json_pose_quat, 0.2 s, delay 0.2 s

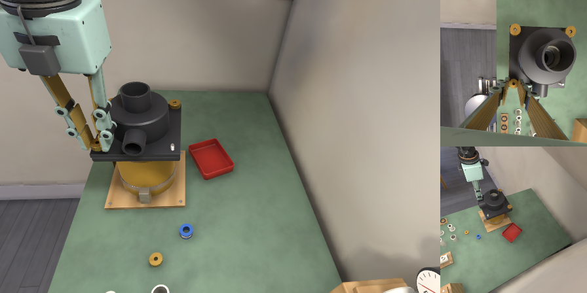R 631 -407 229, 3 -1 -100, -11 -99 1, 26. Camera 250 -584 581, 70 -13 -70, -10 -99 9
{"arm": {"position": [0.631, -0.407, 0.229], "rotation": [0.005, 0.998, -0.055, 0.013], "gripper": 0.026}}

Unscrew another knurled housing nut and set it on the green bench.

{"arm": {"rotation": [0.016, 0.959, 0.284, 0.009], "gripper": 0.000}}
